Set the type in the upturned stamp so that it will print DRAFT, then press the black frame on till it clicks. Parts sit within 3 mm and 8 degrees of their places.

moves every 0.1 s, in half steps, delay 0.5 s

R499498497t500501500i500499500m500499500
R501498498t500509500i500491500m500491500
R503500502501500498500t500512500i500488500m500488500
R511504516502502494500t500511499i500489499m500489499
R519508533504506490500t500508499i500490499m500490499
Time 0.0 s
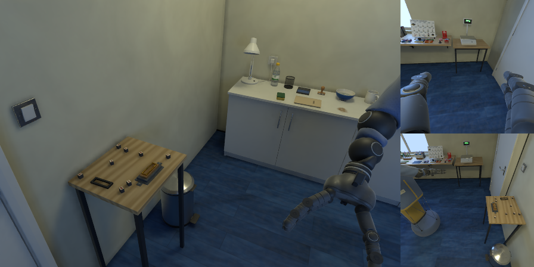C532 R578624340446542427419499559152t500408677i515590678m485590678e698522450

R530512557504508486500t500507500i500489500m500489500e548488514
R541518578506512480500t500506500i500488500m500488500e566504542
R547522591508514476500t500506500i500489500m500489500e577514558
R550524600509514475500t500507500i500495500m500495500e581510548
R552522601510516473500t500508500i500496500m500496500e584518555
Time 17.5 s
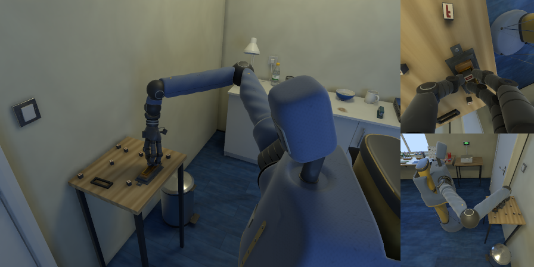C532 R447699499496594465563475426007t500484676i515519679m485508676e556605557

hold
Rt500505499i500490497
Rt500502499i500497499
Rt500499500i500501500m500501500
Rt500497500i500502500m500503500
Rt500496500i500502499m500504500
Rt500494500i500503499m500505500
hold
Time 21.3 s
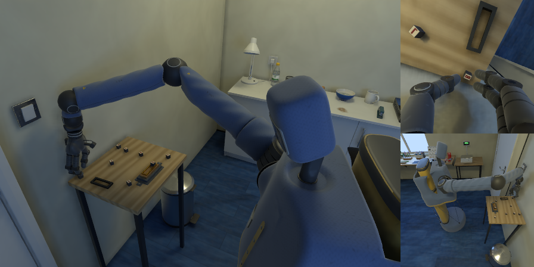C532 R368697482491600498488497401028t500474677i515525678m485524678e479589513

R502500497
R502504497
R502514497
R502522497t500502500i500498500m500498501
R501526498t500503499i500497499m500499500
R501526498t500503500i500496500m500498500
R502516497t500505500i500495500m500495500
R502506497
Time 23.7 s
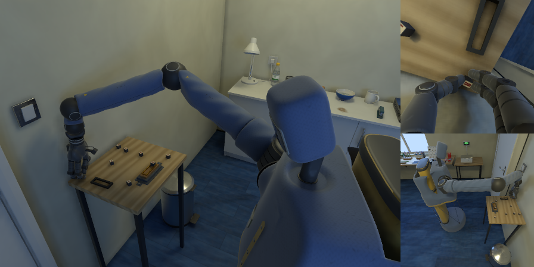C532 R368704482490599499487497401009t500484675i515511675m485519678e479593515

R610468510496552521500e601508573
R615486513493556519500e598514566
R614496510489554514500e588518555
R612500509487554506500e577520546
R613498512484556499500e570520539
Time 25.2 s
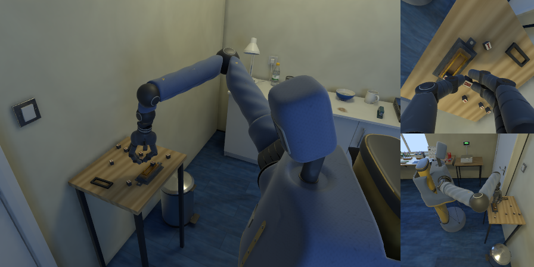C532 R442690492486598512402488487008t500484675i515511675m485519678e536584546

hold
Rt500505498m500490496
hold
hold
hold
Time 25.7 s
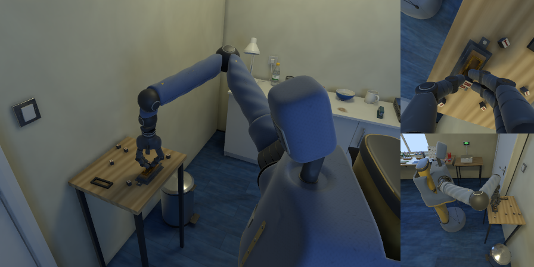C532 R447696493493599511400494496008t500484675i515511675m485519678e535584546

R503500499
R504504498499498502500
R504504498
R503502499
R503502499
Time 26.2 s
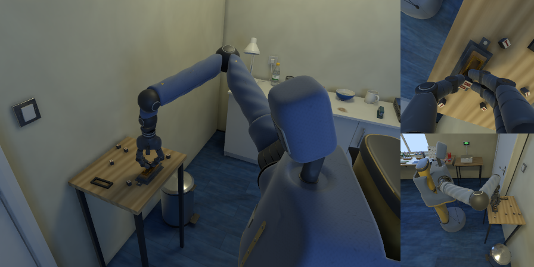C532 R447696492493599511400494496009t500483675i515511675m485518677e535584546

R501504498
R501504498
R503502499
R503500502
R503500502
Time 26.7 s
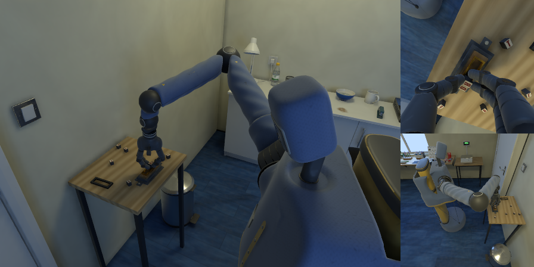C532 R448698493493599510400493495009t500483675i515511675m485518677e536585547

R503500502
hold
hold
hold
Rt500503499m500493498
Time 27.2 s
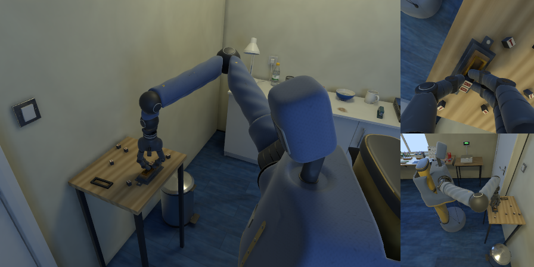C532 R448699493493599510400493495009t500483675i515511675m485518677e536586547

Rt500501500m500498500
Rt500499500i500501500m500501500
Rt500497500i500503500m500502500
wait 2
Rt500495500i500507501m500504500
R502490497t500493501i500508502
R501480498502498501500i500508502m500503500
R500464500503492502500t500497501i500506502e513490501
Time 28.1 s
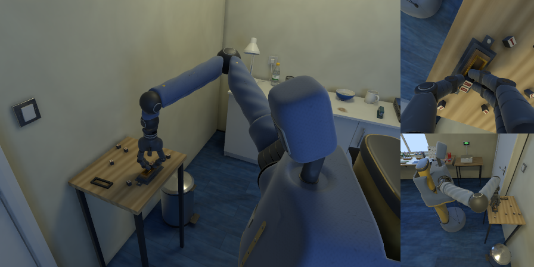C532 R448699494493599510400493495012t500482675i515512675m485520678e537586548

R497452505503482502500i500504501e521486501
R494452513505466503500e527490503
R489460521511448502500
R486476529515432502500i500501500
R483488534518424502500e529516514
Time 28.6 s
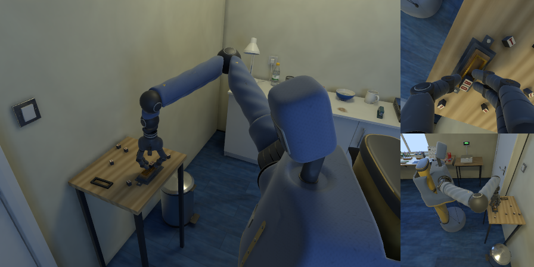C532 R448697494492599511400493493026t500474676i515521677m485524678e538585547

R482496536521420501500e530514512
R482496536525418502500e529522514
R482496536527418498500e526524514
R482498536527420495500e522516509
R480498535525422490500e515510507
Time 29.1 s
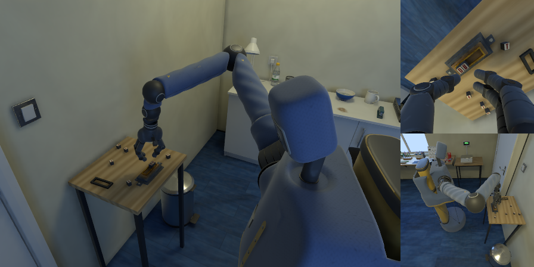C532 R445688499485598514411492455028t500474676i515524678m485524678e544584549

R480496535524424484500e501506503
R479496534520424479500e490496496
R480496532516426475500e478486491
R480494532512428470500e463478484
R479496534508426465500e447470476
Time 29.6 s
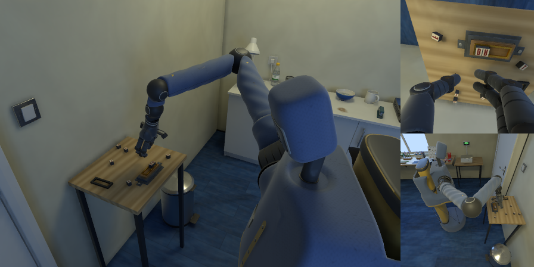C532 R439688511473595518475512404028t500474676i515524678m485524678e551587551

R479500534505428463500
R478504531500430462500
R479514527495436464500
R482524524492448467500e410488460
R488530516494462472500e419494463
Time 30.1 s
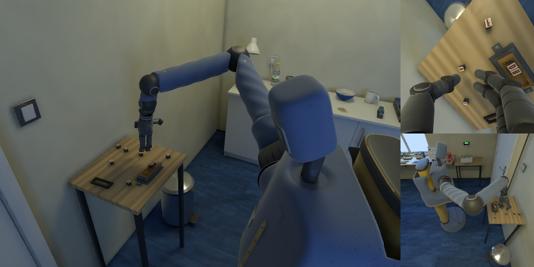C532 R433687521484597516548522415028t500474676i515524678m485524678e542581547

R493528507495478482500e441504474
R499520502498492492500
R503510499499498497500
R501502498
hold
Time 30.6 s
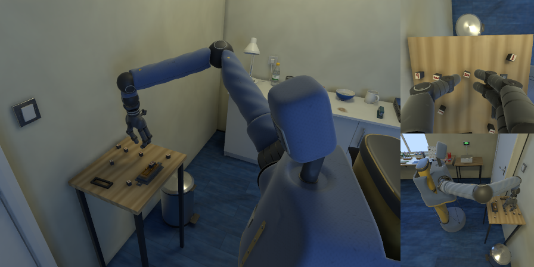C532 R428692529510599509590495457028t500474676i515524678m485524678e520576537

hold
hold
hold
hold
R504500498
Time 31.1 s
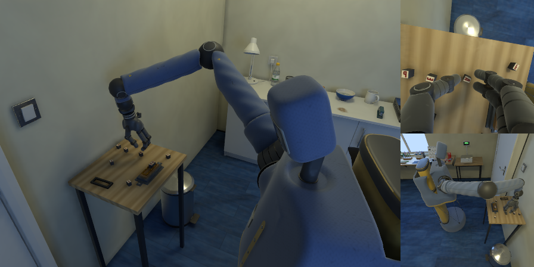C532 R427697530516598508592488464028t500474676i515524678m485524678e516577536

R505504496
R506514494503500499500
R506522494
R503526495t500503499i500498499m500498499
R501524498t500503500i500497500m500497500
R501516498t500504500i500496500m500496500
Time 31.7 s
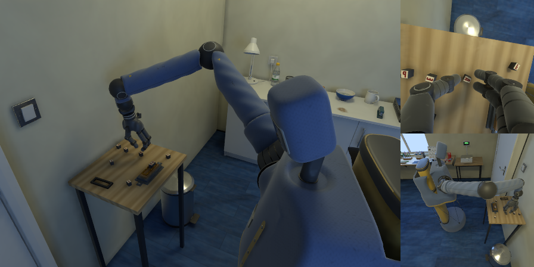C532 R428698530516598508592488464028t500474676i515524678m485524678e516577536

R502506497t500504501i500496501
R502500497t500504500i500496500m500496500
Rt500505500i500495500m500496500
Rt500504500i500495500m500496500
Rt500501500i500499500m500499500
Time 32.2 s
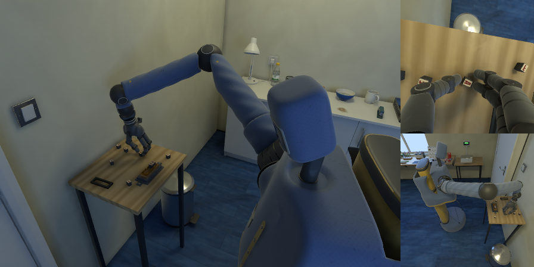C532 R428705530516598509592488464023t500477676i515522678m485522678e515581536

Rt500504498i500498499m500497499
Rt500508497i500496498m500494498
Rt500508496i500495497m500493497
Rt500508497i500495498m500491497
hold
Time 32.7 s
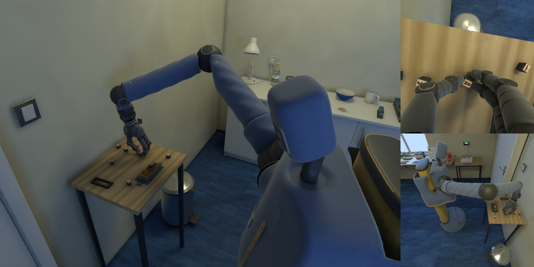C532 R428705529516598509592488464013t500481677i515516678m485519678e515581537

R501492498i500498500m500490497
R502484497499500502500
R506468494502506508500
R508452491503514514500e541488514
R512436484505526522500
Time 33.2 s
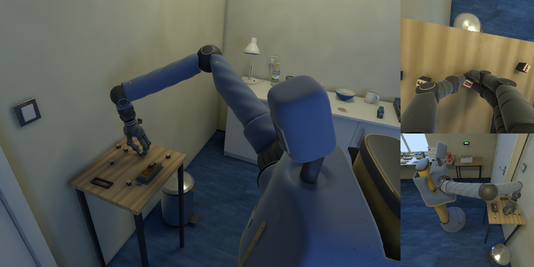C532 R428705529516598509592488464008t500484675i515511675m485519678e515581537

R515432476508542529500
R519446470505556534500
R521464463501566536500e576528536
R521482459498570537500e569536534
R519490458495572535500e554548531
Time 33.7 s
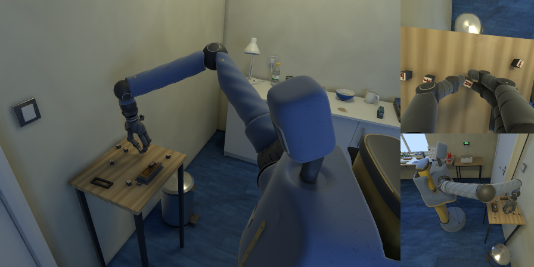C532 R429696528507599510588499453008t500484675i515510675m485519678e525578540

R521498459492572531500e541542526
R520498461487572528500e530530516
R519498458483574523500e520516510
R519498458480574521500e507514504
R517496458477574514500e501506503
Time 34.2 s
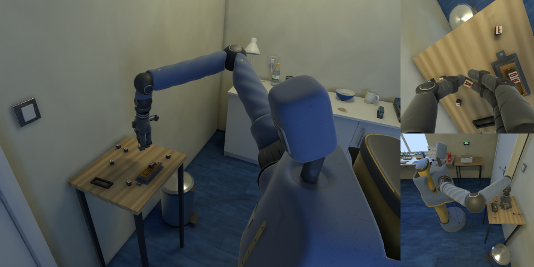C532 R434687518481597515541522411008t500484675i515510675m485519678e545585550

R518496460473576509500e496502500
R518498460469576504500t500506498m500489496e496504500
R517498461467576500500e500510504
R516496460463576498500e504512505
R516496460463576495500e509516508
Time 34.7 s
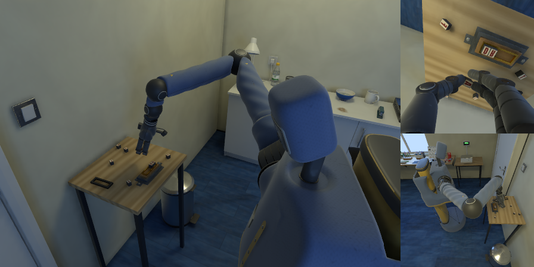C532 R438687507473595517469509405008t500484675i515510675m485519678e549588551

R515500465464572494500e514524511
R516508467465566492500e522528514
R514518474469552492500e520534513
R509524482476538492500e514546516
R505526489484522495500
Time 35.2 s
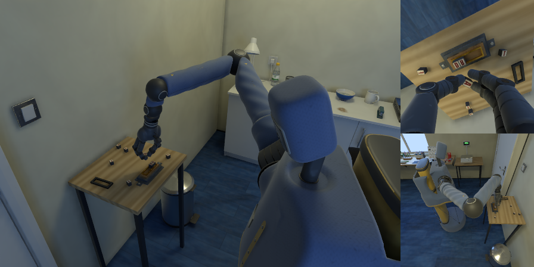C532 R443687497481598504414485452008t500484676i515510675m485519678e548589552

R503524492490510496500
R502514497
R501506498
hold
hold
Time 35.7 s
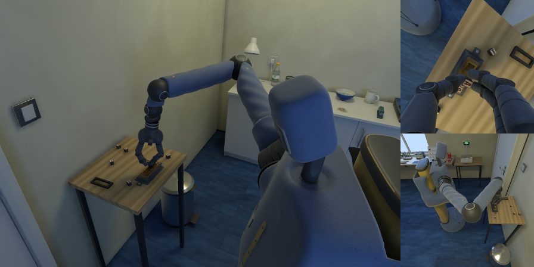C532 R446693490486598487401486498008t500484676i515510675m485519678e551598554

R501498498
hold
hold
R505498496503498507500
R506500494507498511500
R505500496506498509500
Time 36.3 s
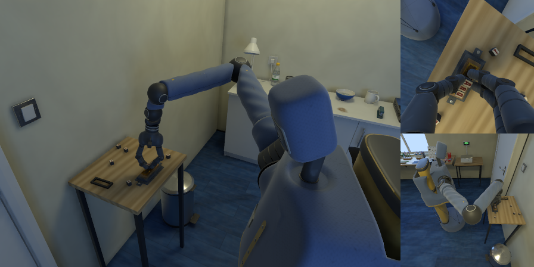C532 R446696490487598485401487499008t500484676i515510675m485519678e551599555

R502502497
R501504498
R503504499
R503504499
R503502499
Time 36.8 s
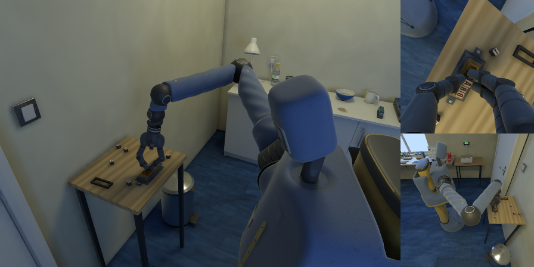C532 R447696490482598488402481497008t500484676i515510675m485519678e553601556

R502500501
R502500501
hold
R503498499
hold
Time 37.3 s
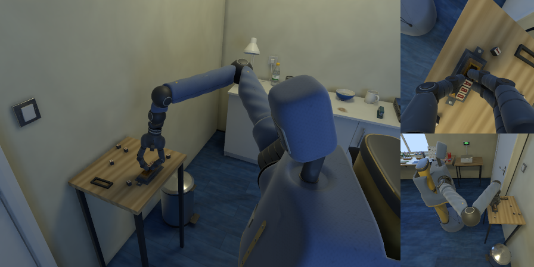C532 R447698490482598488402481497008t500484676i515510675m485519678e554602556

hold
Rt500504499m500491497
Rt500501500m500497499
Rt500499500i500501500m500501500
Rt500498500i500502500m500502500
Rt500496500i500504500m500503500
Rt500497500
hold
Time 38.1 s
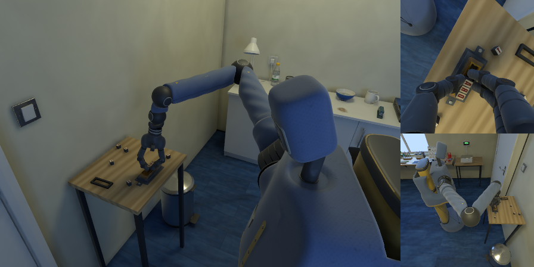C532 R447699491481598488402481497008t500484676i515510675m485519678e554602556

Rt500499500m500499500
Rt500495500i500506501m500502500
R502492497i500508502
R502486497t500495501i500508502
R501472498503496502500i500506502
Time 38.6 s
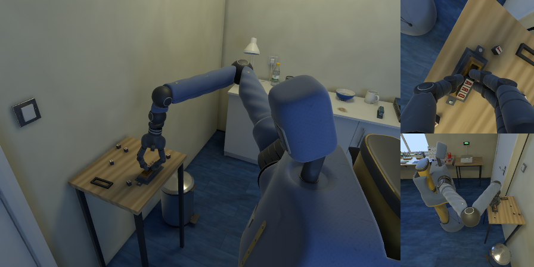C532 R447699491482598488402481497015t500480676i515514675m485523678e554602556

R503458502508488503500i500504501
R507454504512476503500e503480495
R509458508519462503500e503476495
R513470513526444504500e505482496
R514484518528432504500e504492498
R518492521532428501500e503496499
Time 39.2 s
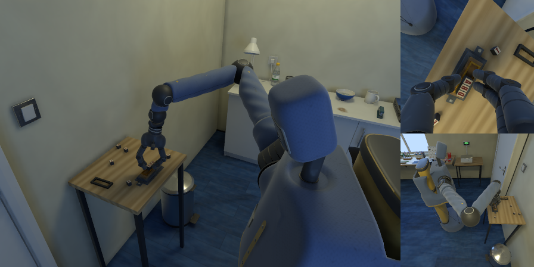C532 R447695491481598489402480495026t500475677i515523678m485524678e555600556

R518498521535426501500e506500502
R518498521535424501500e512500500
R518498521534424498500
R518496521532424494500
R518498521531424491500
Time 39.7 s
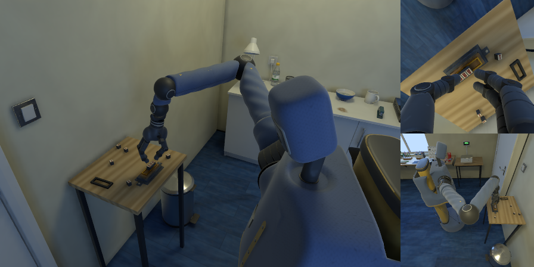C532 R450687495479598500418483445027t500474677i515524678m485524678e556596555

R517498522530426490500e520512506
R516496524526426488500e526514507
R517496522522424483500e528516508
R516498524519424481500e530506505
R516496524516424479500e525500502
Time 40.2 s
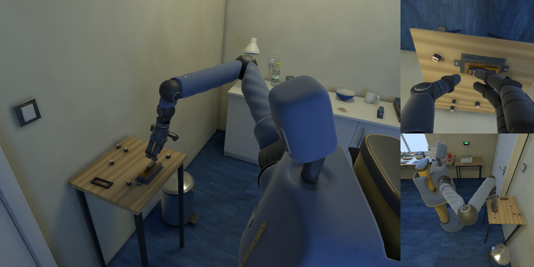C532 R454687502475596514477509403028t500474677i515524678m485524678e559597556

R516494524510424476500e519496500
R514496523506424475500e513494499
R513496525504426474500e507484497
R513498525500426474500e497476493
R513498525497426475500e492470490
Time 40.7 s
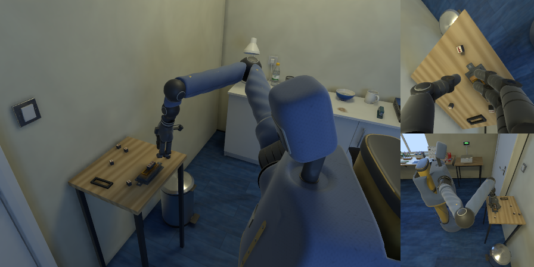C532 R458688510476596517549526417028t500474677i515524678m485524678e566598556

R514504523494426475500e483472489
R512510522492428476500e473476490
R508520517491440480500e469484492
R506530513492456483500
R505530508493472489500
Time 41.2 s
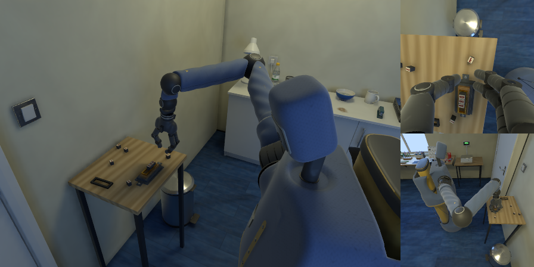C532 R462688517491599507596510473028t500474677i515524678m485524678e566591555

R503524502496486495500
R503514499499496497500
R503506499
R501502498
hold
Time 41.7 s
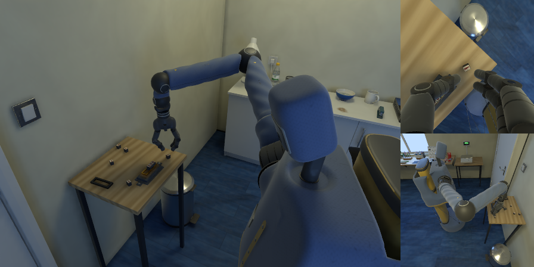C532 R465694522509600499596492527028t500474677i515524678m485524678e559587553

hold
hold
hold
R500500496499498502500
R499504494
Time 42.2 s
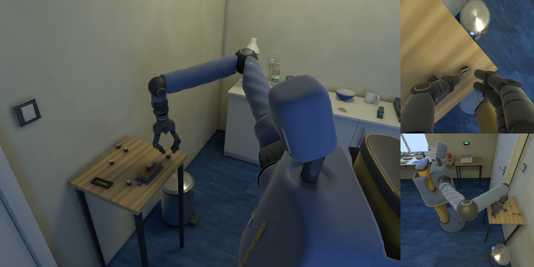C532 R465697522511599498595490531028t500474677i515524678m485524678e557588553

R498514496
R498522496501500503500t500501500i500499500m500499500
R499526497t500504499i500497499m500496499
R501524498t500504500i500497500m500496500e494508501
R501516498500500500500t500505500i500495500m500495500
R502504497t500504500m500495500
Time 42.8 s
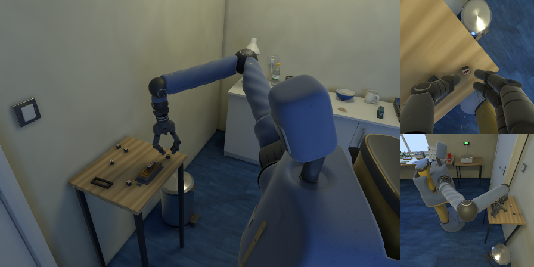C532 R465699522511599497594491531028t500474677i515524678m485524678e557589553

R502500497t500505500i500495500m500495500
Rt500501500i500499500m500499500
Rt500503499i500497499m500498499
Rt500507497i500494498m500496498
R501498498t500509496i500493497m500494497
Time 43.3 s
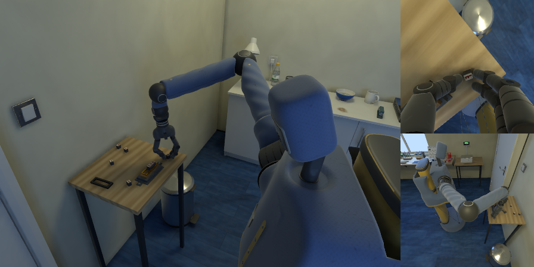C532 R465705522510599497595491532017t500480677i515520678m485519678e556590553

Rm500495498
Ri500491497m500496499
Rt500506498
hold
R501492498
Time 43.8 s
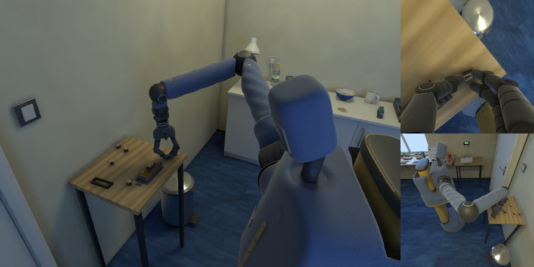C532 R465705522510599497595492531010t500483676i515519678m485514676e556590553

R500484496502500501500
R499468490506506506500
R496452483507514511500
R487440468508526517500
R475436453511542521500e510482495
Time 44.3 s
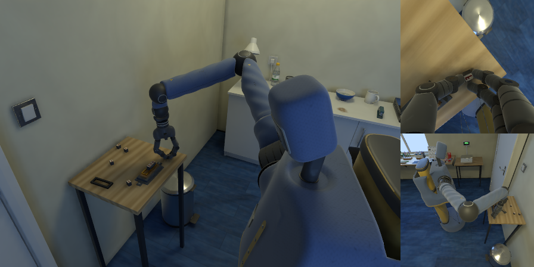C532 R465705522510599497595492532008t500484675i515519678m485510675e556590553

R466444438507556519500e489470488
R459460427501566517500e469470485
R452478422493572512500e450472482
R450492421487576506500e437474479
R453504425483572497500e428478476
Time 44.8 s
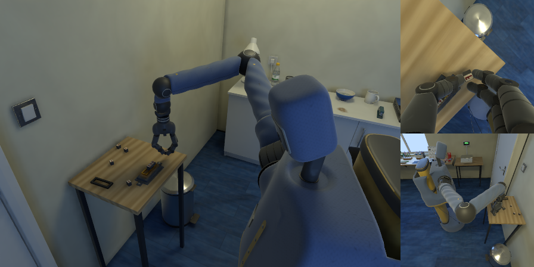C532 R462694517499600502599500516008t500484675i515519678m485510675e561590554

R457510433479566489500
R465518450479552484500
R475526465482536484500
R487528480487520487500
R495522490491508492500
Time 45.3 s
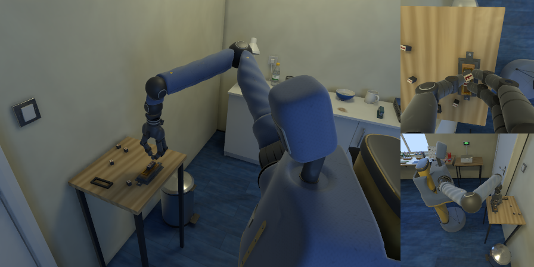C532 R448688495493600502584507446008t500484675i515519678m485510675e544578546

R500514496
R502506497
hold
R501498498
hold
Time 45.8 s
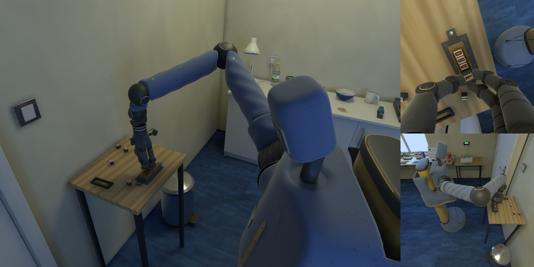C532 R442695487506599489564488424008t500484675i515519678m485510675e531580543

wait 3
R502498501503502499500
R502498501503504499500i500490496
R502500501503504499500
R502500501e500498500
R502502501502502501500
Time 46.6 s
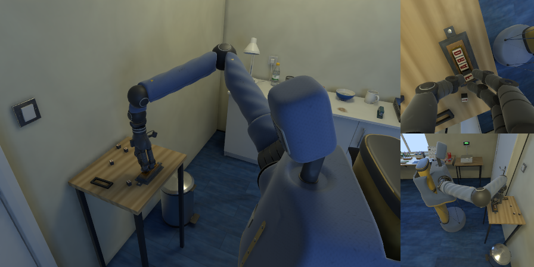C532 R442696487505599488564488424008t500484675i515519678m485510675e531580543

R502502501
R503504499
R503504499
R503502499
R503502499
